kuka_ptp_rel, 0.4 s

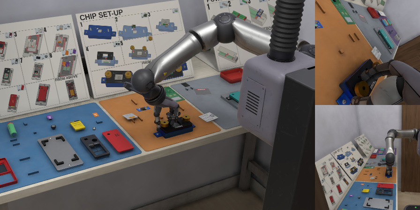R joints 101 -12 64 83 104 101 -2, 383 95 39, 0 0 -100, 3 -100 0, 33, tips 13 16 105, 20 62 105, 5 62 105, -8 34 55. Torso joints 777. Base. Camera -739 948 872, 71 -52 -48, -57 -82 4

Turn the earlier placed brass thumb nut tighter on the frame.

PTP_REL {A1 4.04, A2 1.65, A3 -1.06, A4 11.42, A5 -11.38, A6 -5.71, A7 -15.02}
